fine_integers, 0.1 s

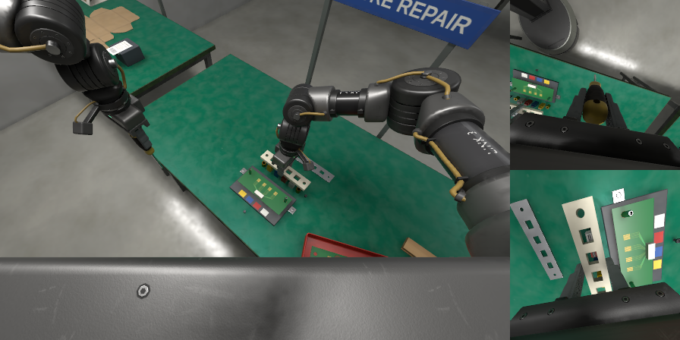R 505 -107 867, 0 0 -100, -74 68 0, 40. L 471 300 1075, -1 0 -100, 60 80 0, 32. Base. Head 0 60. Camera 117 0 1528, 50 0 -87, 0 -100 0
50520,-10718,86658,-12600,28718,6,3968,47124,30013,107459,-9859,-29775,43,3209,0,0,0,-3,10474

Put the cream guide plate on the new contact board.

47640,-6704,86642,-12604,28725,12,3175,47103,30064,107482,-9861,-29781,51,0,5,0,-3,3,10472
